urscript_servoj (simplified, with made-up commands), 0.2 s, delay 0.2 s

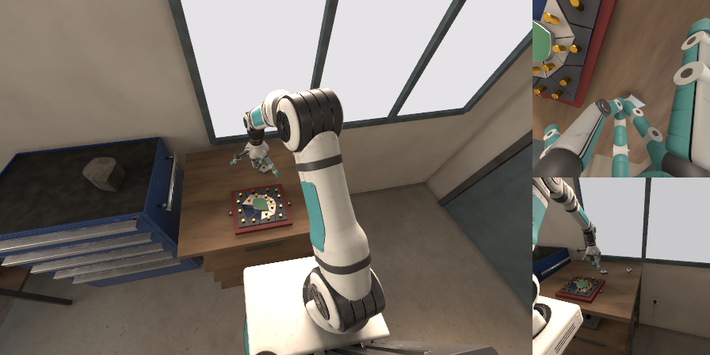R joints -12 39 91 0 50 39, 639 119 102, 1 0 -100, 89 -46 1, 0, tips 0 -5 147, 113 -37 129, 6 6 149, -6 5 149, -109 -35 133. Torso joints 725. Base. Camera 17 176 804, 61 -10 -79, -16 -99 0
servoj([-0.2032, 0.6760, 1.5856, -0.0063, 0.8736, 0.6815])
rq_move(255)
set_thumb([0.000, -0.005, 0.147])
set_index([0.113, -0.037, 0.129])
set_middle([0.006, 0.006, 0.149])
set_ring([-0.006, 0.005, 0.149])
set_little([-0.109, -0.035, 0.133])
set_torso([0.725])
set_base([0.000, 0.000, 0.0000])

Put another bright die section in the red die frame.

servoj([-0.1995, 0.6810, 1.5778, -0.0067, 0.8775, 0.6831])
rq_move(250)
set_thumb([0.000, 0.010, 0.136])
set_index([0.104, -0.034, 0.137])
set_middle([-0.004, -0.006, 0.138])
set_ring([0.004, -0.006, 0.137])
set_little([-0.103, -0.033, 0.137])
